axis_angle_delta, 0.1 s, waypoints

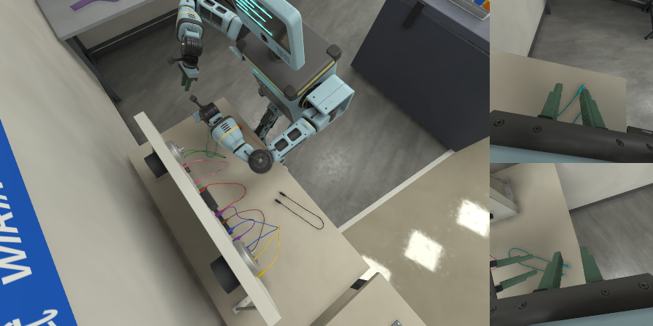R 407 -302 253, 42 -5 -90, -9 -100 1, 30. L 411 -185 165, -2 -66 -75, -100 3 0, 30. Base. Camera 624 494 1133, -22 -30 -93, -80 60 -1

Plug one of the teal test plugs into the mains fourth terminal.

right position: 0.0 0.0 0.0; gripper: 3.0
left position: -2.5 -1.0 -5.5; rotation: 0.06 -0.01 -1.00 15.1
base: 0.0 0.0 0.0
